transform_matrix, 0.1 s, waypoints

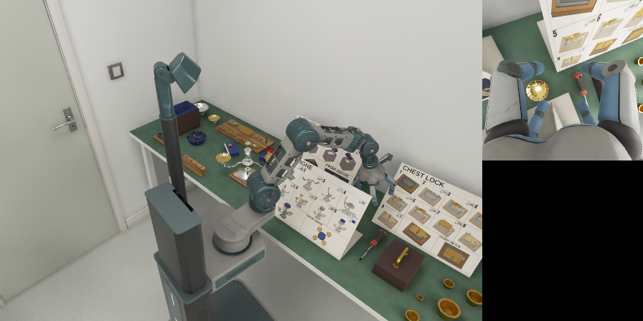R 672 -207 988, 27 -23 -93, -83 -55 -10, 95, tips 0 -57 158, 57 0 157, 0 57 158, -57 0 157. Base. Camera -441 -712 2001, 48 63 -62, 79 -61 0
matrix: 0.493 -0.827 0.271 0.672 -0.801 -0.553 -0.229 -0.207 0.339 -0.104 -0.935 0.988; gripper: 0.095; thumb: 0.000 -0.057 0.158; index: 0.057 0.000 0.157; middle: 0.000 0.057 0.158; ring: -0.057 0.000 0.157
base: 0.000 0.000 0.000

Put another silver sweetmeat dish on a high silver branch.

matrix: 0.597 -0.800 0.051 0.653 -0.799 -0.599 -0.040 -0.147 0.063 -0.017 -0.998 0.908; thumb: 0.000 -0.057 0.157; middle: 0.000 0.058 0.157; ring: -0.058 0.000 0.158
